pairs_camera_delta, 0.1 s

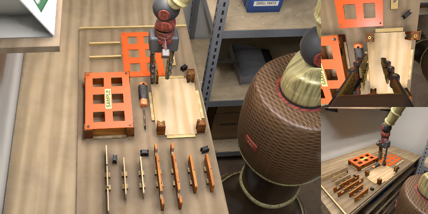R 0 -114 1541, -6 65 76, 99 -4 11, 34. Base. Camera 1208, 5 -65 -75

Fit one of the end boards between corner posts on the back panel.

position x=+18 y=+33 z=-43 rotation rx=-0.4 ry=+0.1 rz=-0.1 grip=-10 | base forward=+0 left=+0 turn_left=+0.0
